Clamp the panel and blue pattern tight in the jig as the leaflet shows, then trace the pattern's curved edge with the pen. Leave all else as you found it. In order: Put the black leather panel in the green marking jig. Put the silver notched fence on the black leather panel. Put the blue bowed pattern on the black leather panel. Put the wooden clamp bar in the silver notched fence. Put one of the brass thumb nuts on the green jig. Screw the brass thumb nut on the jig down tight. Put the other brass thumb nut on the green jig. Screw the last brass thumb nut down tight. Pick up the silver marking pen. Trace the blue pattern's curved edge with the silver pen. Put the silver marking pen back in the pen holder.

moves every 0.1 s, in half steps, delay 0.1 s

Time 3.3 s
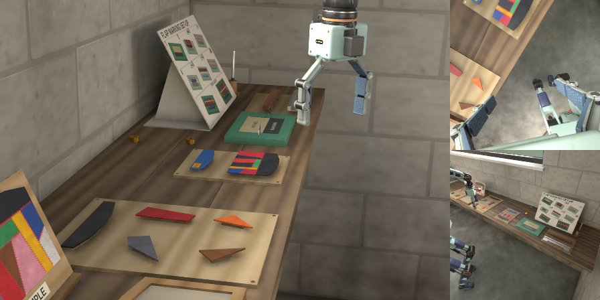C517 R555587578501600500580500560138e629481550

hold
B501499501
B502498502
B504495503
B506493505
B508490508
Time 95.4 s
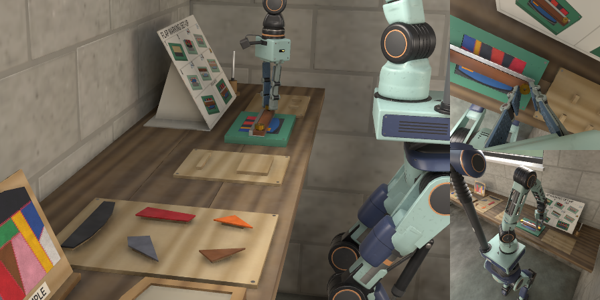C517 R536617744500600500472500596024e597485735

R498500501500610500500
R498500501500612500500
R498500501500612500500
R501500502500610500500
R501500502500610500500
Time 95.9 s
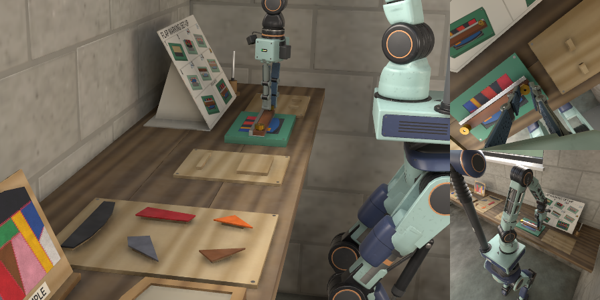C517 R536617744500600500561500579023e595484731

R501500502500610500500
R500500500498612501500e497500493
R500500500498610501500
R500500500498608501500
R500500500500610500500
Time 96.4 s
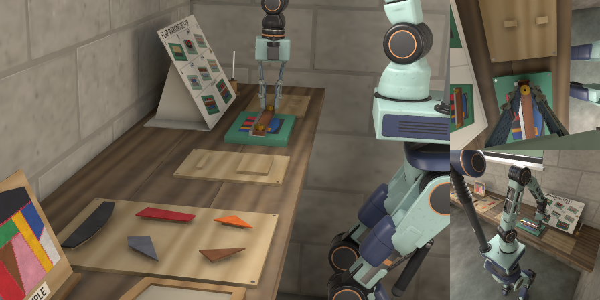C517 R536617744500600500597500477023e594484726

R498500501500612500500
R498500501500610500500
R498500501500610500500
R498500501498610501500
R498500501498602501500
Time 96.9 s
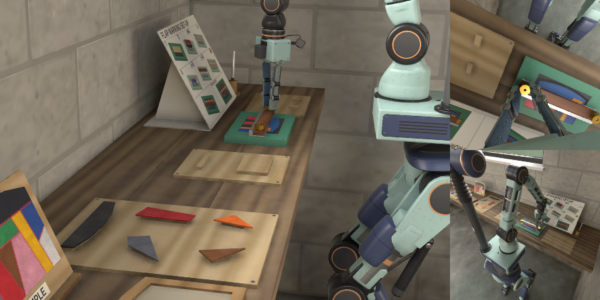C517 R536617744500600500538500408023e592484723

R498500501500564500500
R498500501500524500500
hold
hold
R500500503500498500510
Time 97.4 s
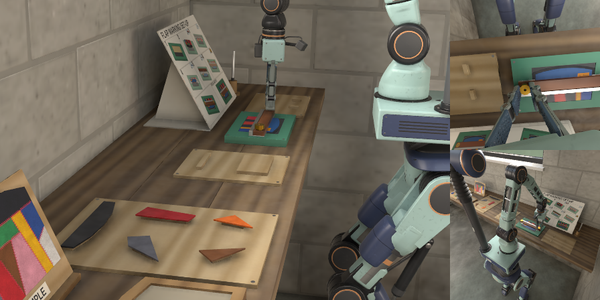C517 R536617744500600500499500400023e592484721

hold
hold
R500500500
R499500498500474500500
R500500500500430500500
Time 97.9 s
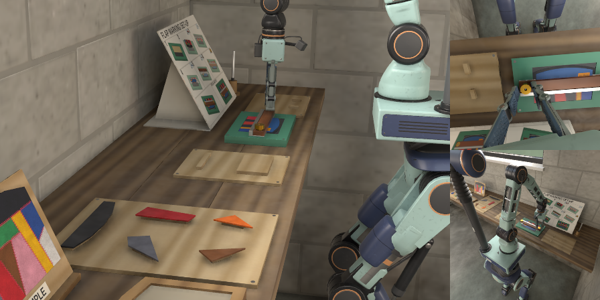C517 R536617744500600500502500400033e592484721

R500500500500400500500e508500519
R500500500500390500500
R500500500500388500500
R500500500500388500500
R500500500500390500500
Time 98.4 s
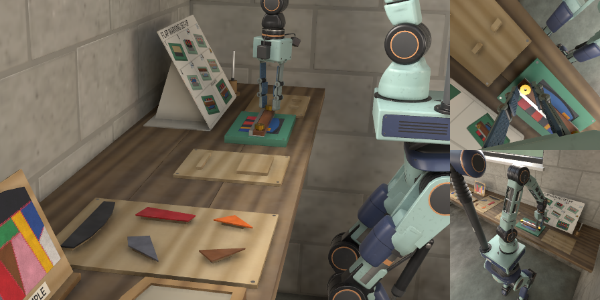C517 R536617744500600500588500453033e593484726

R500500500500390500500
R500500500501390502500
R500500500501390502500
R500500500502392499500
R500500500502388499500
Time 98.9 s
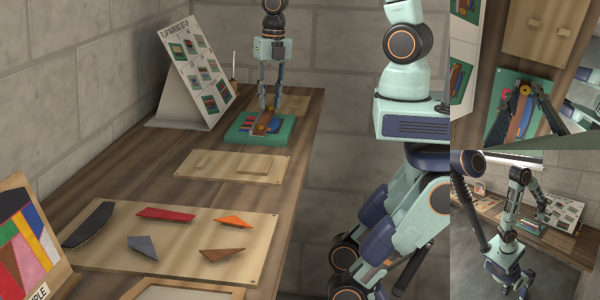C517 R536617744500600500590500543033e595484728

R500500500500388500500
R502500499500392500500e508502522
R500500500500392500500
R500500500500390500500
R499500498500388500500
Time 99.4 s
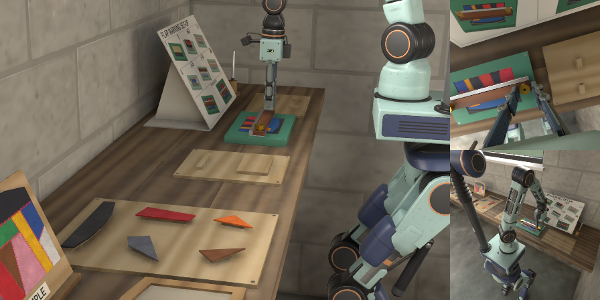C517 R536617744500600500508500600033e596484733

R500500500500390500500
R498500501501388502500
R500500500501390502500
R500500500500390500500
R500500500500390500500e509508531
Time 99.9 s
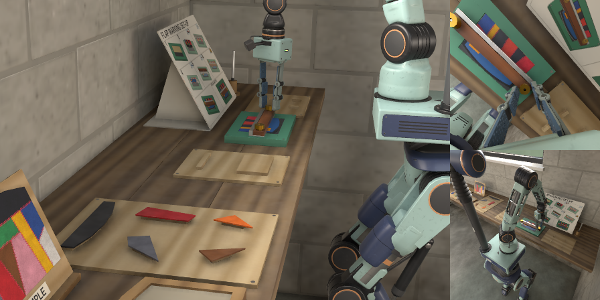C517 R536617744500600500412500547033e598485739

R500500500500392500500
R500500500501390502500
R500500500501388502500
R502500499500388500500
R500500500500390500500
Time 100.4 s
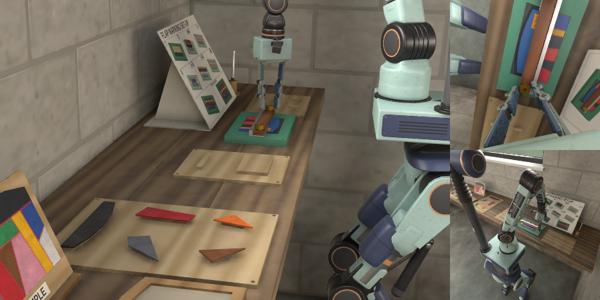C517 R536617744500600500410500456033e600487746

R498500501501392502500
R500500500501390502500e512522550
R502500499500388500500
R500500500500414500500
R500500500500460500500
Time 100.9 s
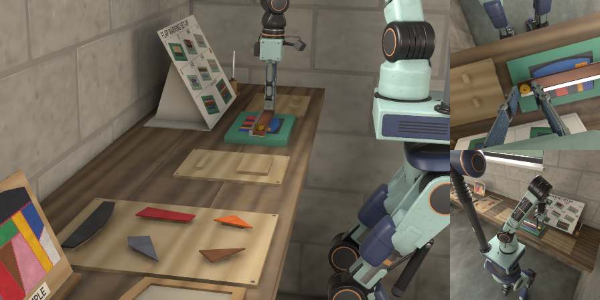C517 R536617744500600500491500400033e603493758

hold
hold
R500500500500502500466
hold
hold
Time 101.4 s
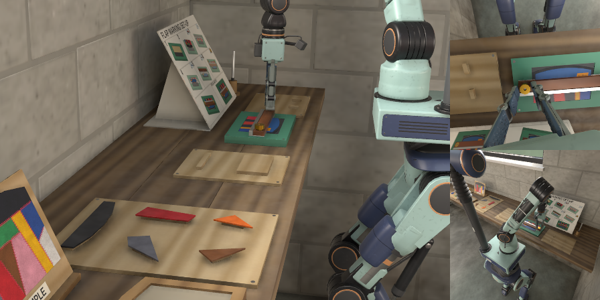C517 R536617744500600500500500400029e604494761

hold
hold
hold
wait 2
R500500500500546500500
R500500500500592500500
